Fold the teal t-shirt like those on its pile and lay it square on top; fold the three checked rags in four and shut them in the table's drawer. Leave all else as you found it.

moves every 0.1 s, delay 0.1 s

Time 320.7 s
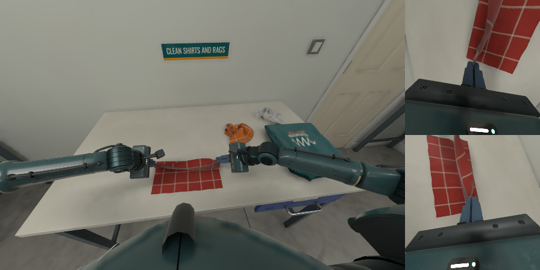C543 R520625338434565538495446584002e618573280 L448625335505584554505554416002e382558272 E493543

R501513485509500501500 L501513485510500500500
R501513486509500501500 L501512486509500501500
R501511487509500500500 L501511487508500501500
R501510490507501500500 L500510491507500500500
R501508493505501500500 L500508493505500500500
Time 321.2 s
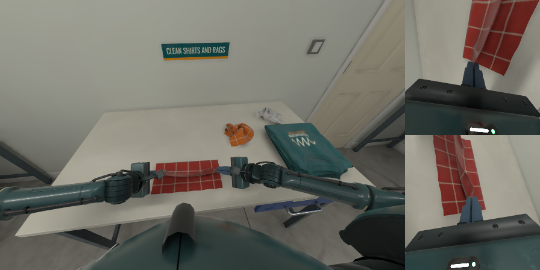C543 R520632331433557548496433574002e620579271 L449632328505574567504567426002e381566265 E493543

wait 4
L500500500
hold
hold
R499501499501501499500 L500501498
R499502498501502497500 L500502496501499500500
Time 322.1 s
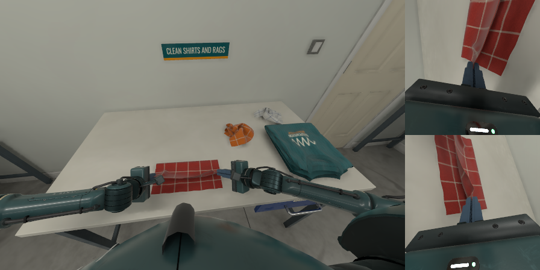C543 R520633330433555550496431572002e620582267 L449633327505572569504569428002e380568264 E493543

R499504497501504495500e496507498 L499503494
R500505496501505494500e495509497 L499504493501499500500
R500506495501506493500e493513494 L499506492
R501506495501507492500e492515493 L500506492501499500500
R501507495501507492500 L500507492501498500500
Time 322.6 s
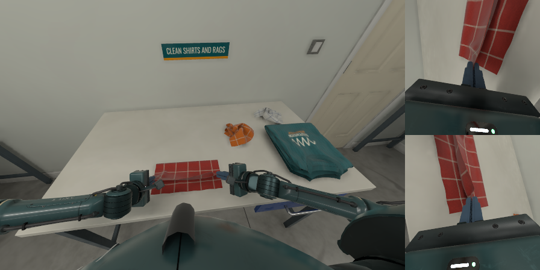C543 R520635328442560555495430571002e617587265 L449635323504571570505570429002e380570262 E493543

R501508495501507492500 L500508492
R501508494501505494500 L500508492
R501509494501504496500 L500509492500499500500
R501510493501502497500 L500509492e501503500
R501509494 L501509493
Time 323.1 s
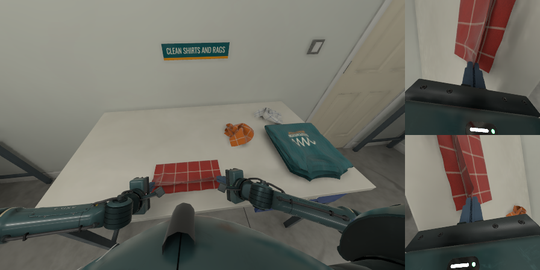C543 R520639325456565562494429571002e613593262 L449639319502571571506571429002e381573260 E493543

R501508494 L501508495
R501506496 L500507496
R500504498
hold
L500500500
